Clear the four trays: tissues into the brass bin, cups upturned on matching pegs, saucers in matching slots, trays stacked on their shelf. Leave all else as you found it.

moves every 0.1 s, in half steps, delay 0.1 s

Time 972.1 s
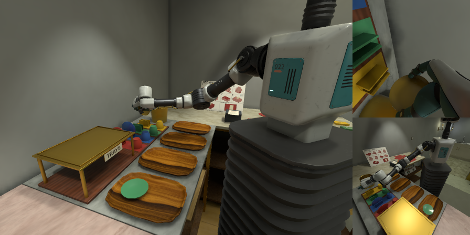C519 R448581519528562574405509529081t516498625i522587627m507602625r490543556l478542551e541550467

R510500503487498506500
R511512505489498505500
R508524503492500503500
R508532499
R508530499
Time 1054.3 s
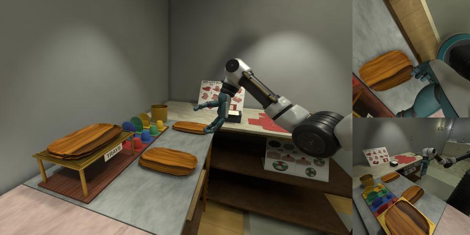C519 R530559408412546493546589498084t515497624i521596625m504596625r488596622l472597606e599546346

R502588482500522482500
R501604480499528478500
R499614476499530474500
R499616476498532472500
R499616476499532474500
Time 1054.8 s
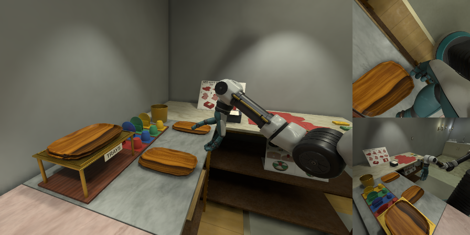C519 R530580404421560509559580488084t515497624i521596625m504596625r488596622l472597606e594556337

R499612480499528476500
R500592484500520482500
R501566490500514488500
R503536496501508494500
hold
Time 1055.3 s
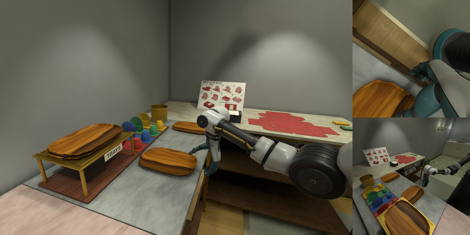C519 R529605400436573523569568474084t515497624i521596625m504596625r488596622l472597606e586560328

hold
hold
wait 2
R506502503
R508504503
hold
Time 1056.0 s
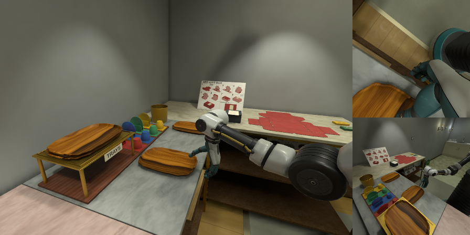C519 R530607401438574525569567473084t515497624i521596625m504596625r488596622l472597606e586560327

hold
hold
R502524498
R500548498
R500556496
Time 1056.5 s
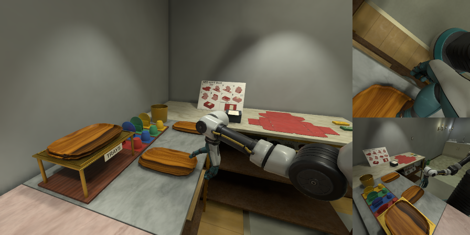C519 R530610401437574525569567473084t515497624i521596625m504596625r488596622l472597606e586560327

R504546498
R511528495
R521514491
R527504491
R533504490
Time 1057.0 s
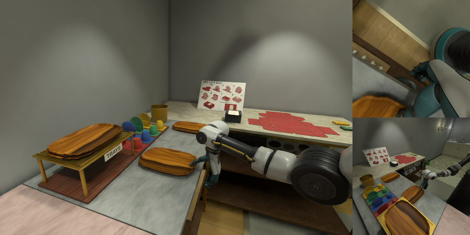C519 R531618399437574525569567473084t515497624i521596625m504596625r488596622l472597606e587561326

R540502485
R548502482
R552502479
R552502481
R548502482t500502500
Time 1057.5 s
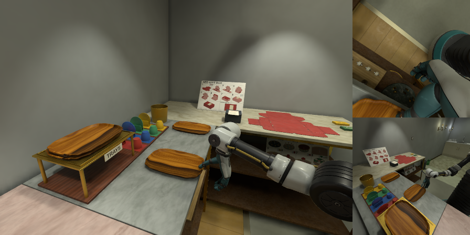C519 R542618395438574525569567473085t515496624i521596625m504596625r488596622l472597606e597569323

R544502484
R535502488
R523504491
R514502496t500502501
hold
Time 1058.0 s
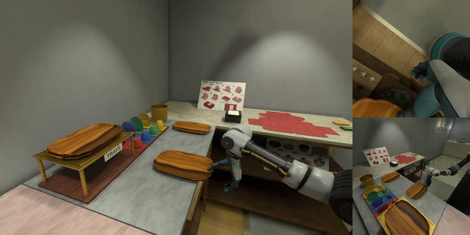C519 R550618392437574525569567473085t515497624i521596625m504596625r488596622l472597606e607573320

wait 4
R502504500t500503500
hold
hold
hold
R502502502501500506500t500502500i500495500m500495500r500496500l500496502
R500502502503500512500t500501500
